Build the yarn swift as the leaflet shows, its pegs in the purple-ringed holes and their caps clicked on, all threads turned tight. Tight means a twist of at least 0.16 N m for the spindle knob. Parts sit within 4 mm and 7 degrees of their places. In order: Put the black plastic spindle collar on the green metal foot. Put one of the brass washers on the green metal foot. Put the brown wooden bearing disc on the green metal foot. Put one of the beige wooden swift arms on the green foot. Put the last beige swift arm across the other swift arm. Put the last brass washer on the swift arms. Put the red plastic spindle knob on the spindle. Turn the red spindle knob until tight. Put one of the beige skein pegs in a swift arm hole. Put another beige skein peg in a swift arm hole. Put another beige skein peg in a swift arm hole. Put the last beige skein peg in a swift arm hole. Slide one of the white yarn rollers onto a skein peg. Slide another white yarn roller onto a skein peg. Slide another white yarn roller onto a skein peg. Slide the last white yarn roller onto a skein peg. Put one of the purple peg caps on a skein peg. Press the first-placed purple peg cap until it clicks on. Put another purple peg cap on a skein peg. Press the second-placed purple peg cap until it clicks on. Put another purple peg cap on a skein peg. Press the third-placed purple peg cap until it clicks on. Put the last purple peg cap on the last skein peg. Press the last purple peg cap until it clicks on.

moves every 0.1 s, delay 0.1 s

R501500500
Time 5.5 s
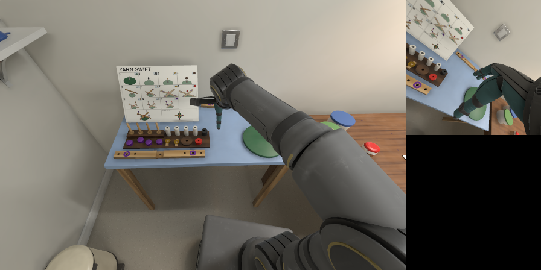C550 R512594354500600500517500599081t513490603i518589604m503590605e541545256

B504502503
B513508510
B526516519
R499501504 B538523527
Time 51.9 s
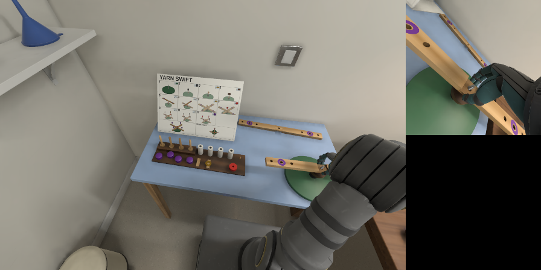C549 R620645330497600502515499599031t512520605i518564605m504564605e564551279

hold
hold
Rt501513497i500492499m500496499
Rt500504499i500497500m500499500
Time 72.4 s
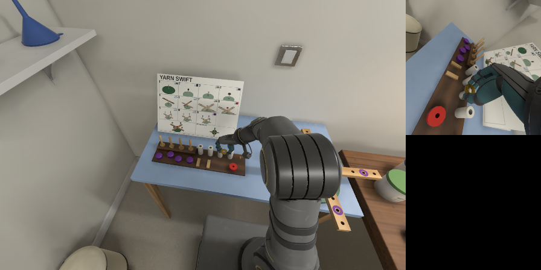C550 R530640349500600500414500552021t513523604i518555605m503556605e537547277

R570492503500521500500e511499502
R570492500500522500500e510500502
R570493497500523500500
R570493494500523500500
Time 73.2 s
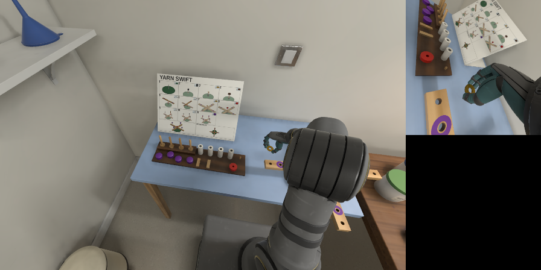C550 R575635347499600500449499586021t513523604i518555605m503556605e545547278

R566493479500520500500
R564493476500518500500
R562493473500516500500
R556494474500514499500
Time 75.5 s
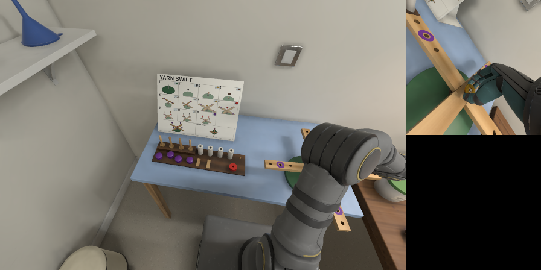C549 R620640331501600501488499599021t513523604i518555605m503556605e559556290

R500504500
hold
hold
hold
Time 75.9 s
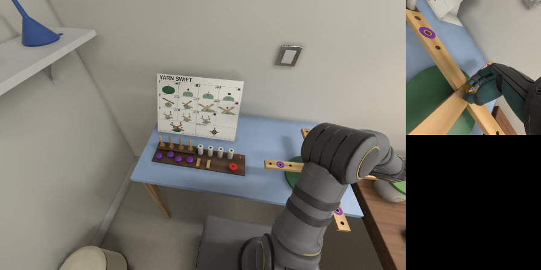C549 R620642331501600501488499599021t513522604i518555605m503556606e559556291

hold
R500499501t501503500i500498500m500498500
R500498501t500501500i500499500m500499500
R501497501t500499500i500501500m500501500
R501494500t500499500i500502500m500502500
R500487500t500498500i500503500m500503500
R497479501t500497500i500503500m500503500
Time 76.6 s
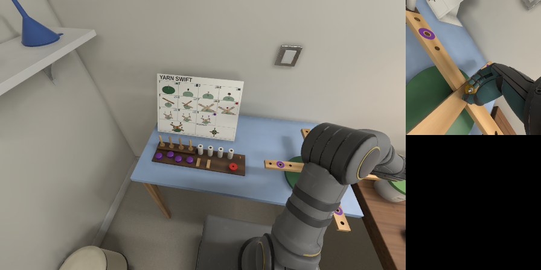C549 R620640331501600501488499599025t513521605i518557606m503558606e559556290

R485476505500497500500t500492500i500508500m500508500
R470478511500494500500t500491500i500509500m500509500e480486483
R453487516500490500500e477485480
R442497519500487500500e478486479
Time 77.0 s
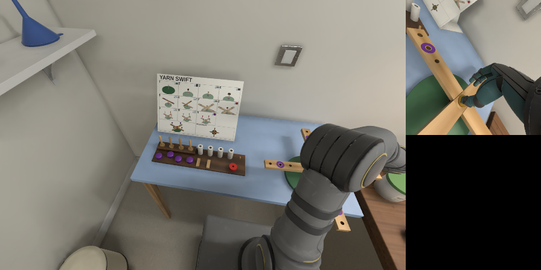C549 R611633334501600501482499598042t513512605i518566606m503567606e553551285

R435504518500484501500e482488478
R433507516500482501500e485490479
R432508514499481501500
R433508512499481500500
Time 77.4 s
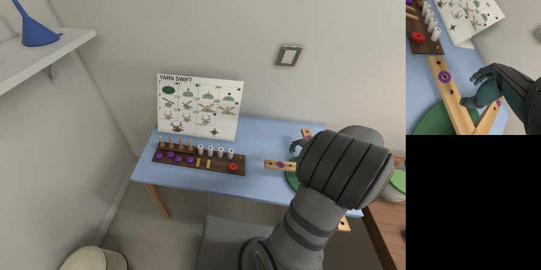C549 R589635340500600501463499593044t513511605i518567606m503568606e547547277

R432508510499480500500
R432507508500480500500
R432508506500480501500
R432509503500481501500
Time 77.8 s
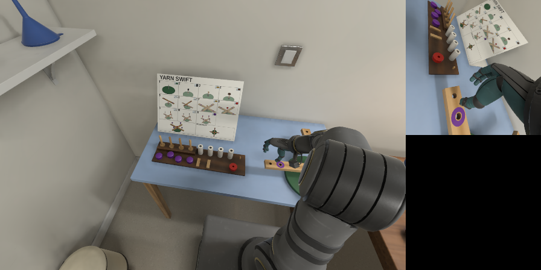C550 R565636340501600501441500581044t513511605i518567606m503568606e546544269

R434513501499483501500
R437517499500484500500
R447523498500487500500
R458526498500490501500
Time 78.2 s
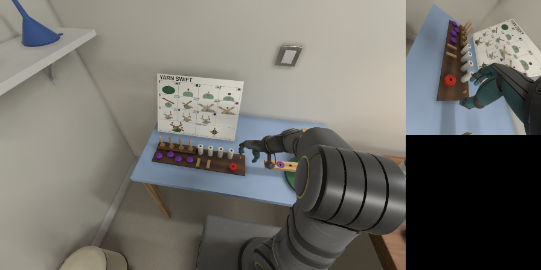C550 R545640340501600500428500569044t513511605i518567606m503568606e544544268

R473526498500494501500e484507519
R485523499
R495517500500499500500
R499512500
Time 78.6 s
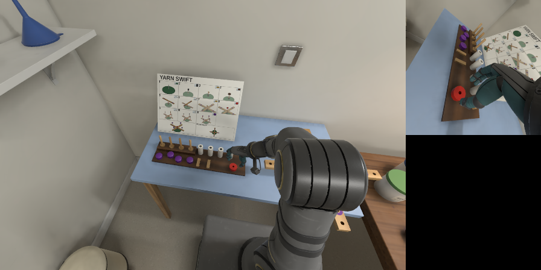C550 R536650340500600500423500564044t513511605i518567606m503568606e538546275

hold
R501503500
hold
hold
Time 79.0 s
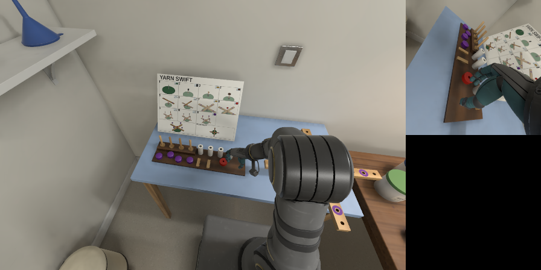C550 R536652340500600500423500564044t513511605i518567606m503568606e537547276

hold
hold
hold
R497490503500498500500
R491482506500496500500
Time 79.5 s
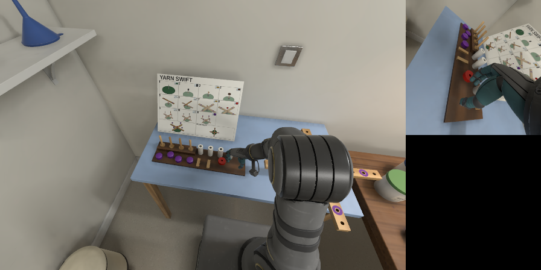C550 R535651340500600500423500564044t513511605i518567606m503568606e538547276

R480480513500492500500
R471486519500489500500
R470499519500489500500
R476509515500491501500
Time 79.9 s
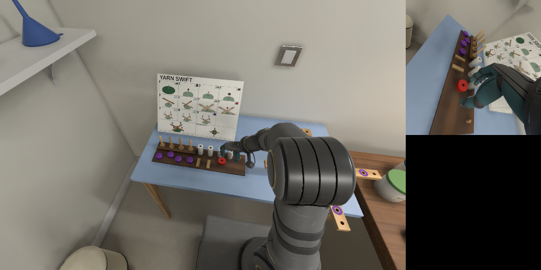C549 R528647347500600500418500557044t513511605i518567606m503568606e536548278

R487515509500494501500
R494514504500496501500
R499510502
R500506501
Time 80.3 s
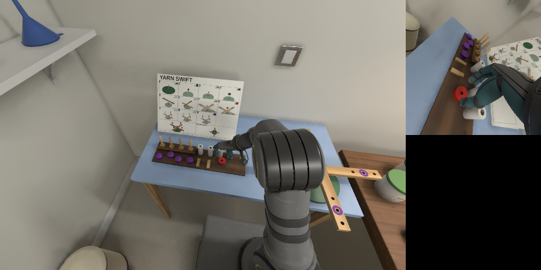C550 R523651347500600500413500550044t513511605i518567606m503568606e533551282

R501503500
hold
hold
R501500500
hold
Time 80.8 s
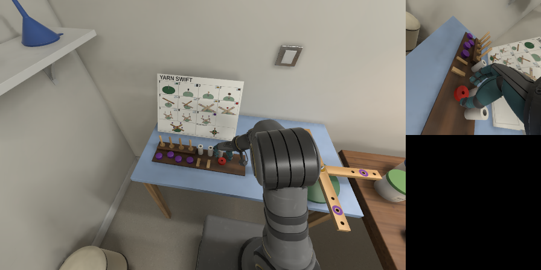C550 R523652347500600500413500550044t513511605i518567606m503568606e533551282

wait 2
R501509500500496500500
R502519500500493500500
R502523500500493500500
R502520500
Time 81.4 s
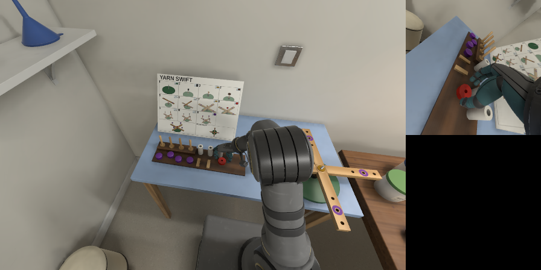C550 R524657347500600500410500544044t513511605i518567606m503568606e532554287

R501512500
hold
hold
hold
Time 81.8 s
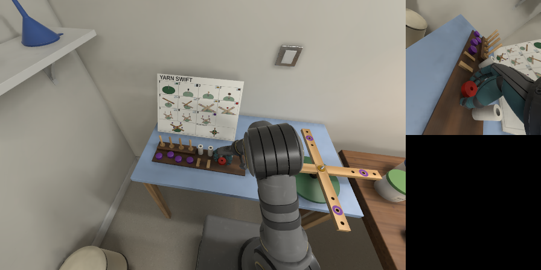C550 R524660347500600500410500543044t513511605i518567606m503568606e531555289

Rt500504500i499497500m500496500
Rt500506500i499495500m500494500
Ri500495500
Rt500505500i500494500m500494500
Rt500505500i500494500m500494500
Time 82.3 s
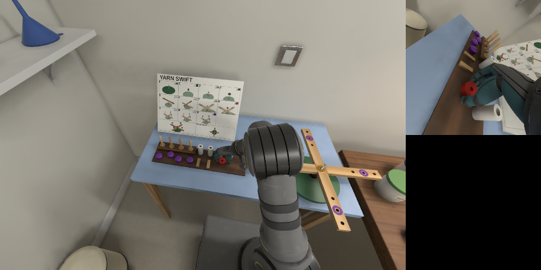C550 R524660347500600500410500543034t513516605i518563606m503563606e531555289

Rt500505500i500494500m500494500
Rt500501499i500498499m500498499
Rt501508498i500495498m500498498
Rt501515497i500492498m501496498
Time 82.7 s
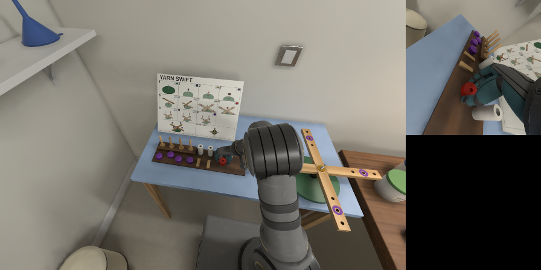C550 R524660347500600500410500543030t513517605i518559605m503559605e531555289

Rt501519495i499489497m501495498
R501497500t501518496
R501487500m500494499e498495492
R501474500m500494498
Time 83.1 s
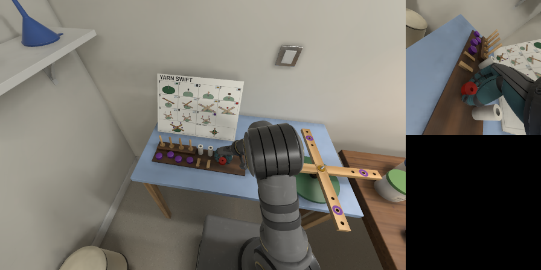C550 R524659347500600500410500543028t513519604i518559605m504559605e531555289

R505457501
R511446501
R522441502
R532443502
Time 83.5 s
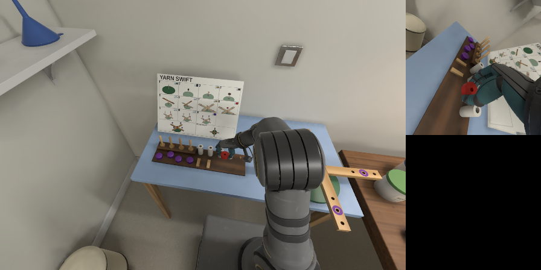C550 R526645347500600500410500543028t513518604i517559605m503559605e533550281

R544450503
R553458502
R560468500
R564477498e509504511
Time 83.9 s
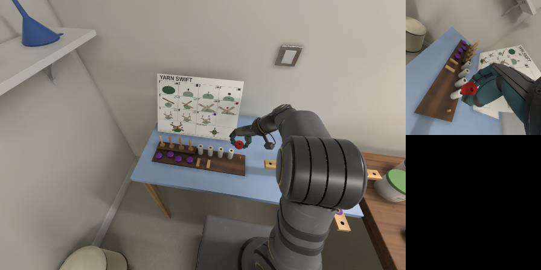C550 R541628348500600500410500543028t513518604i517559605m503559605e540546275

R567485496e508508518
R568490494500499500500
R568495492
R568499489
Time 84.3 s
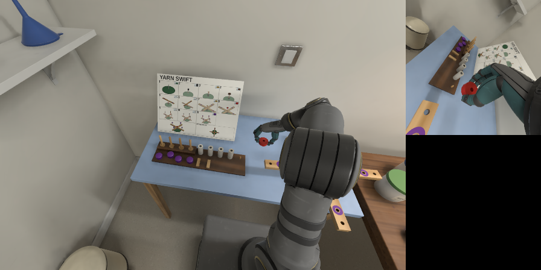C550 R564622347500600500410500543028t513518604i517559605m503559605e543548279

R567503486t500512497i500492498m500496499
R567505484
R566506482e529519523
R565507480e532521521
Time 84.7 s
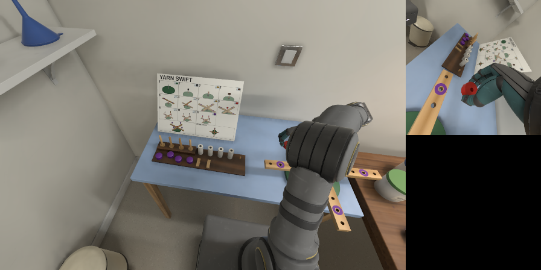C550 R590623341499600500410499543028t512518604i518559605m503559605e554555290

R563507478e534522516
R559508477e536522511
R551506478
R542505481
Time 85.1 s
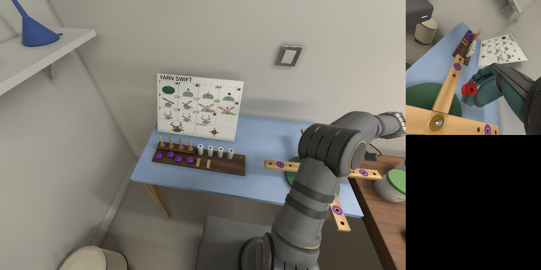C549 R610627336499600500410499544028t512518604i518559605m503559605e565564297

R531504485
R522503489
R515502493
R509500495
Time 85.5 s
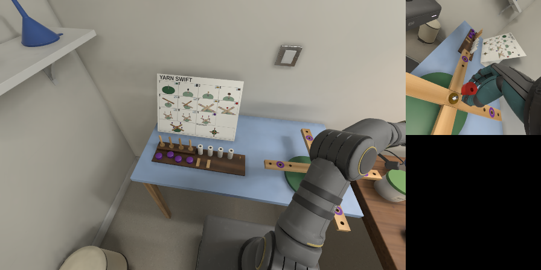C549 R619629331500600500410500544028t512518604i518559605m503559605e572568297

R505500498
hold
hold
hold
hold
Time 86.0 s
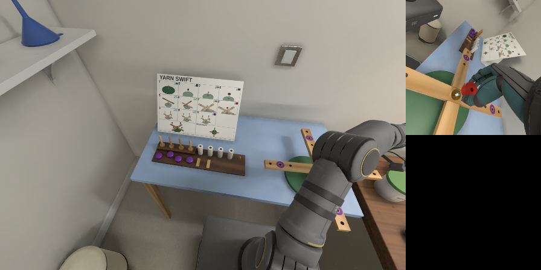C549 R620629331500600500410500544028t512518604i518559605m503559605e573568297

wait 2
R499507500
R499514499499500499500
R499518499
R499516500
R499513500
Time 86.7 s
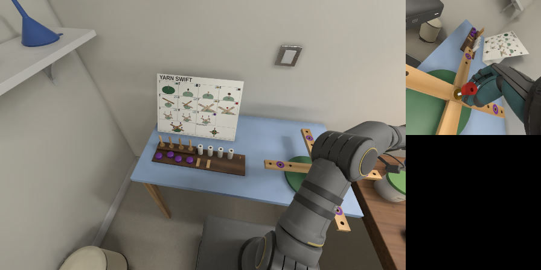C549 R620633330501600499410501544028t512518604i518559605m503559605e573569298

R499511500
R500510500
R500509500
R500506500
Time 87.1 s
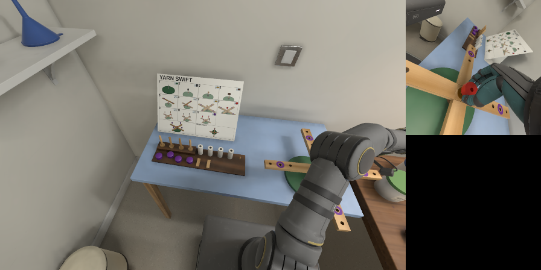C549 R620637330501600499410501544028t512518604i518559605m503559605e573570298

R500503500t502513497
hold
Ri500493499
Rt502514497i500491498
R501500500500504500500t502518496i499489498m501494499e498501502
R500501500500521500500t502520495i499487497m501493498e490492499
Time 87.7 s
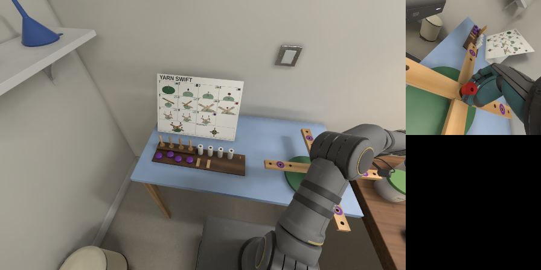C549 R620638330501600499410501544028t513519604i518559605m503559605e573570299

R500501500500542499500
R500500500500557499500t502520494i499486496
R501500500500563500500e465469485
R501500500501564500500
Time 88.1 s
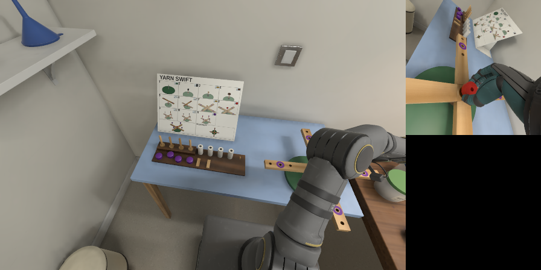C549 R620638331501600499440501580027t513519604i518559605m503559605e565562295

R501500499501565500500
R501500499500564499500e456476479
R501501499500564500500
R501501498499564499500e454490490
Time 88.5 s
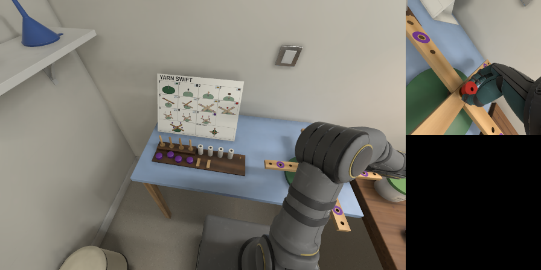C550 R620637329500600500503500600027t513520604i518559605m503560605e555553288

R501502498499565499500
R501501498499564499500m500491497e438525527
R501500498500564499500
R501500499500564498500t500517495i498484496
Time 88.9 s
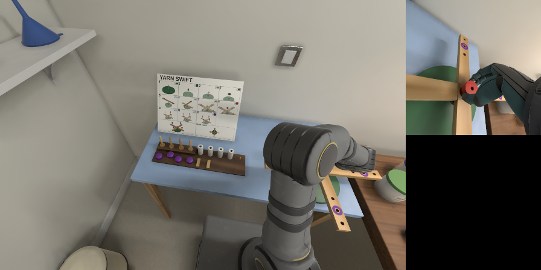C550 R620637329499600499571501570027t514521604i519561605m503560605e538553288

R500500499500564498500
R500500499499565498500e470595544
R500500498499565499500
R500500498498565500500
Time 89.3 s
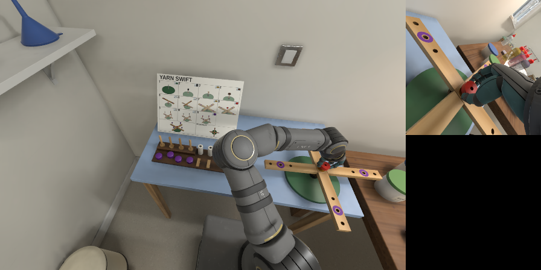C550 R620637329500600501600500492027t515521604i518560605m503560605e519587307

R500500497498565500500t498518495e532546523
R500500497498565500500
R499501497499565500500
R499501498499566500500
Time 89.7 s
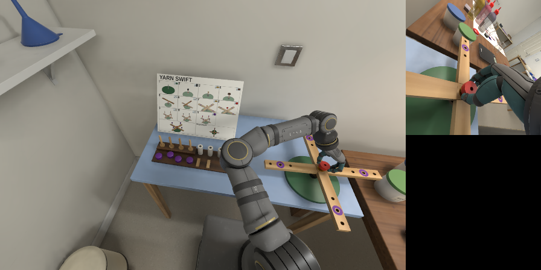C550 R620638331501600501566500425027t515520604i518560605m503559605e531601318

R499501498499562501500t497519494m501493498
R498500498498544501500e545494501
R498500498
hold
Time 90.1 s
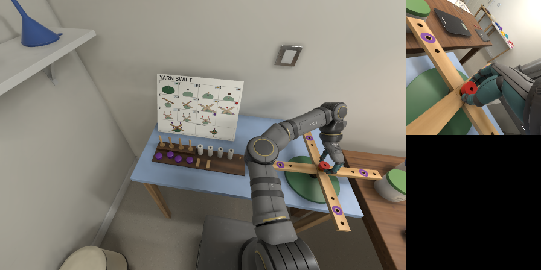C549 R620639331502600500510500401027t514519604i518559605m503559605e546600319

hold
hold
R499499499500499502500t499516496i500490497m500495498
R500499499501494502500t499505499i500497499m500498499e496492499
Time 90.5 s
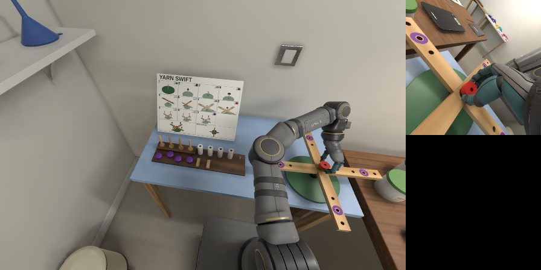C549 R620638330502600500504499400027t513518604i518559605m503558605e548599319

R500499499500476502500t500499500i500501500m500501500
R500499500500456501500t500499500i499502500m500501500
R499500500499442501500t500499500i500502500m500502500
R499500499499436500500t499498500i500503500m500503500
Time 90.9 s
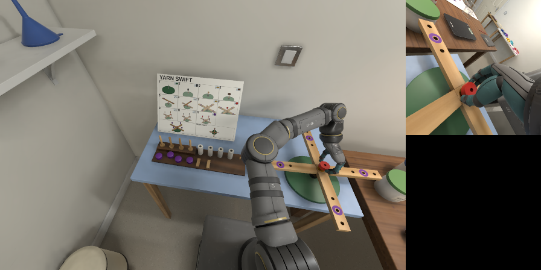C549 R621638331500600501535501406031t514516604i518560605m503560605e542597318

R499500499499435500500t499495500i500506500m500507500
R500500499499435499500t499496500
R500500499499435499500t499498500m500504500
R500500499499435499500m500501500
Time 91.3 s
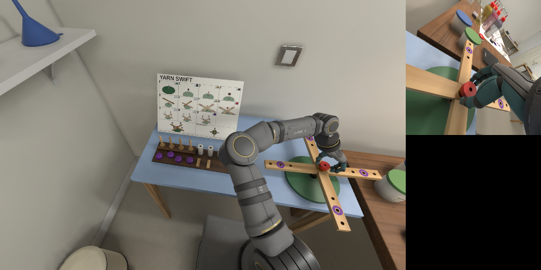C550 R621637329499600501594501467041t513512605i518566605m503567605e523581307

R501500499500437499500
R501501499500440499500
R501502499500445500500
R501501500500450500500
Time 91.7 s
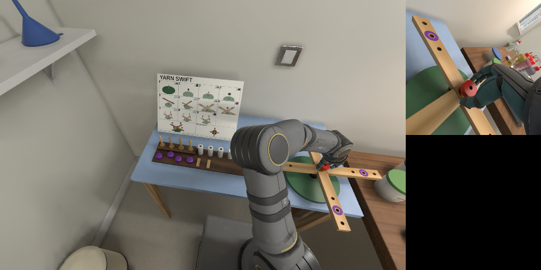C550 R621637328499600500595501530042t513512605i518566605m503567605e529560294

R501498501501453499500
R501495502501453499500e549483456
R501493502502451499500e534495478
R501495502501447499500
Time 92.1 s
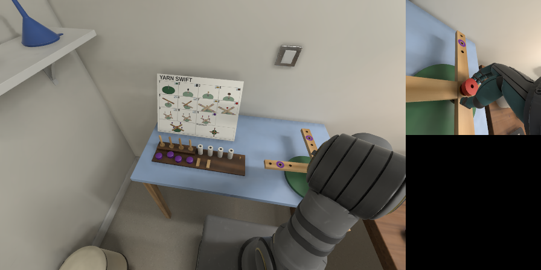C549 R620639330499600499559501580042t513512605i518566605m503567605e553547274

R501497502502442500500
R501499502501438500500
R501500501501435501500
R500501500500435501500
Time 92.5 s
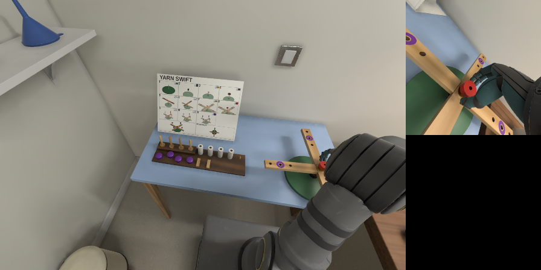C549 R621638331501600500502500600042t513512605i518566605m503567605e560549278

R500501499500435501500
R500501499500436501500
R500501499500436501500e531536524
R500501500500436501500
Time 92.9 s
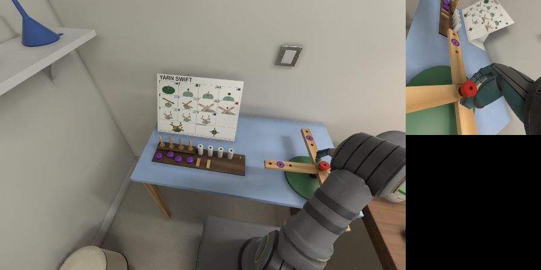C549 R621638330500600500425500566042t513512605i518566605m503567605e575562289

R499500500500436500500
R500500500500446500500
R500499500500466500500
hold
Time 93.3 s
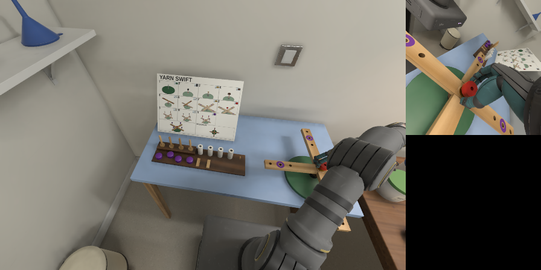C549 R621638330500600500401500510042t513512605i518566605m503567605e580571293

hold
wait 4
R499500500
hold
hold
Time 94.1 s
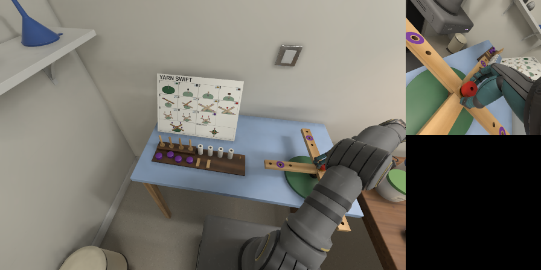C549 R621638330500600500400500504042t513512605i518566605m503567605e581573295

hold
Rt500503500i500498500m500498500
Rt500505500i500495500m500495500
Rt500505500m500495500
Rt500505500i500495500m500495500
